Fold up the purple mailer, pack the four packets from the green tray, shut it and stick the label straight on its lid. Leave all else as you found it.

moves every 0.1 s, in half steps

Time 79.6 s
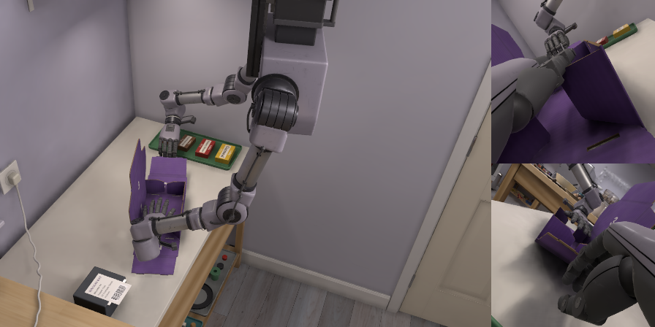C540 R452836652498588453497453412012t515533625i522561626m505560625r488561622l469562609e511761669 L453846565509586550506550413029t556396574i530357597m505347602r480355597l456377585e512770522

R504500492487500500500t500495500i500504500m500505500r500504500l499504500 Ll500499499
R503496484477500501500t500499500i500501500m500501500r500501500l500501500 Lt504501500
R502486480477500501500t500497500i500503500m500503500r500503500l499503500
R502478480484498501500t500499500i500501500m500501500r500501500l500501500
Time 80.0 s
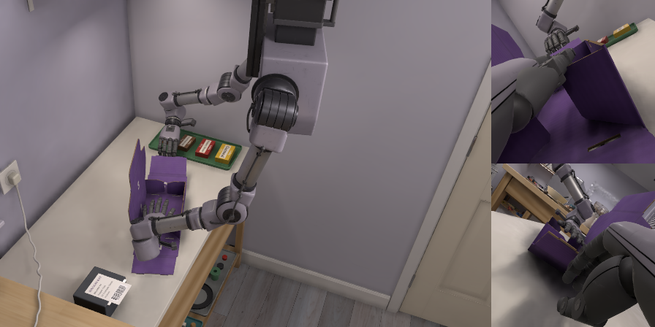C540 R452834649497582443497443418017t515531625i522563626m505563625r488563622l468564609e506759669 L453846565509586550506549413029t557396574i530357597m505347602r480355597l455376584e512770522

R506476479489498499500t500496500i500504500m500505500r500504500l499504500 Lt501501501l500501501
R504476475489500499500t500493500i501507500m500507500r499507500l499507500
R505476471489500499500t500490500i501509500m500510500r499509500l498509500
R503476465489500499500t501500500i500499500m500499500r500499500l500499500
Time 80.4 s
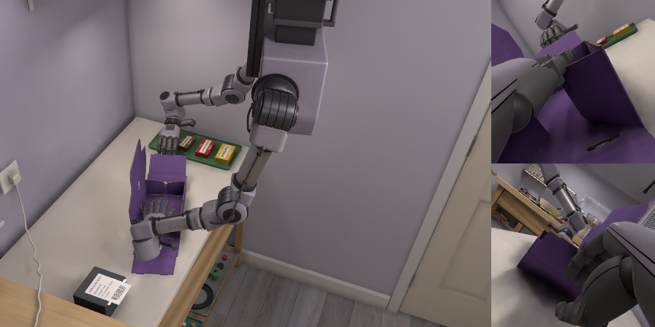C540 R452829644498577437498437423031t515524625i523570626m505570625r487571622l467571609e511761669 L453846565509586550506549413029t556396575i530357597m505347602r480355597l456377584e512770522

R502478463491500499500t501500500i500499500m500499500r500499500l500499500 Lt502501500l500501500
R502480461492502501500t500498500i500502500m500502500r500502500l500502500
R502484461492502501500t500492500i501508500m500510500r499508500l498508500 Ll500502501
R505486458494500500500t500490500i501511500m500514500r499511500l498508500 Ll500501500
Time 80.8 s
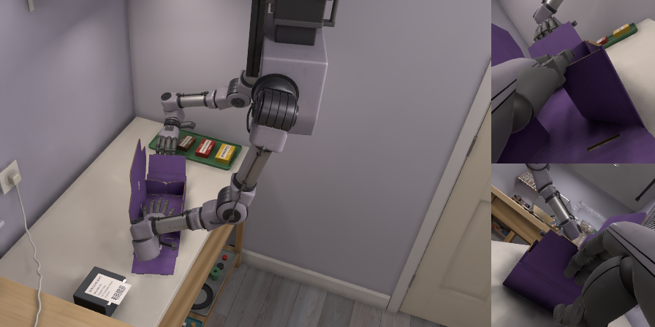C540 R452824636497574432498432426037t515521625i523573626m505573625r487573622l466574609e515764667 L453846565510586550506549413029t554396574i530357597m505347602r480355597l456378585e512770522

R504488456494500500500t500490500i501509500m500515500r499510500l499506500 Ll500499499
R503490459494500500500m500512499l499505500
R502494474m500508499l499504500 Ll500498498
Ll500499500
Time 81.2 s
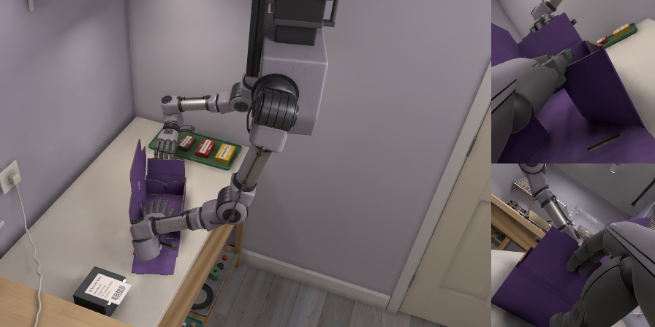C540 R452822628497571430498430429058t515512625i524581626m505588625r486583622l465581609e518766663 L453846565510586550506549413029t555396574i530357597m505347602r480355597l456377584e512770522

Rm500501500 Lt504501500
Rm500499501 Ll500501502
R503500497m500497501 Ll501503504
R502500482m500496501 Lt503502500
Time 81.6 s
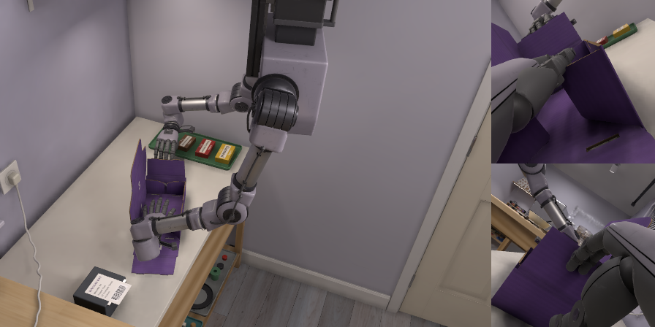C540 R452822628497571430498430429059t515511625i524582626m505588625r486583622l465582609e518766663 L453846565509586550506549413029t556396574i530357597m505347602r480355597l456377585e512770522

R502500463m500496500 Lt502501500
R503500453m500497500
R504498454m500498500 Lt502501501
R504500456m500498500
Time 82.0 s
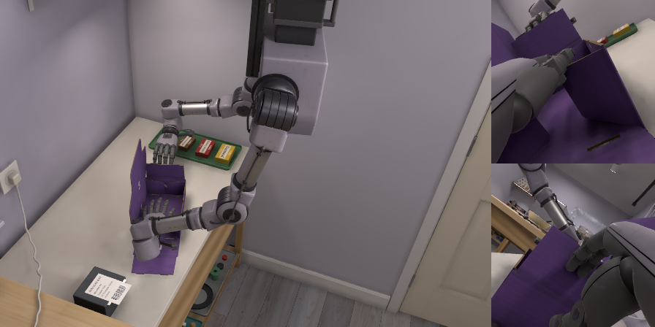C540 R452822620498571430498430429056t515511625i524581626m505583625r486583622l465582609e520768659 L453846565510586550506549413029t556396574i530357597m505347602r480355597l456379587e512770522

R504502456i500501500m500499500 Lt502501501
R502510455
R501516460i500503500 Lt503501500
R499520466502500499500 Lt502501500l500500499
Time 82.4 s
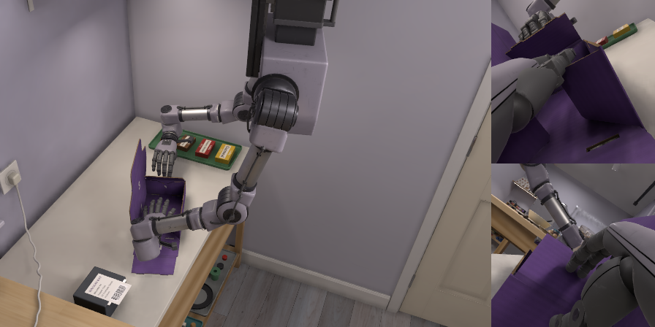C540 R452823612498571430498430429055t515511625i523580626m505582625r486583622l465582609e521770653 L453846565509586550506549413029t556396575i530357597m505347602r480355597l456379587e512770522

R497522472508500499500t500501500i500502500m500499500r500498500l500499500 Lt504502500
R498524475521500499500t500502500i500498500 Lt503502500
R499524477532500500500t500508499i499493499m500498500r500497500l500498500 Lt503501500
R502526480537500502500t501518498i499489499m500495500 Lt502501500
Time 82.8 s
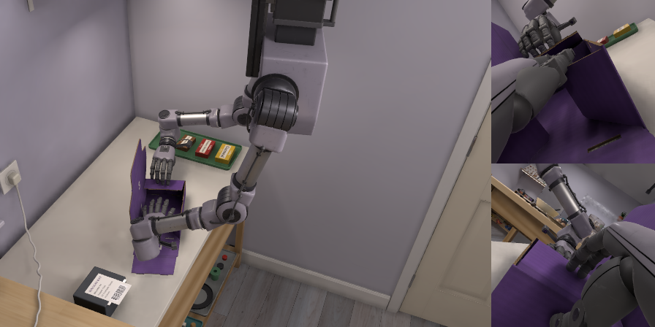C540 R451828607498579439498439421052t515513625i523579625m505581625r486581622l465581609e521771646 L453846565510586550507549413029t556396574i530357597m505347602r480355597l456379586e512770522

R499526485537502504500t501521496i499488498m500494499r501494500l501494500
R496528487535502511500t501512498i499493499m500496499 Ll500499500
R493530485531502517500t500501500i500498500m500501500
R490532491526502521500t499494502m500503501 Ll500500501
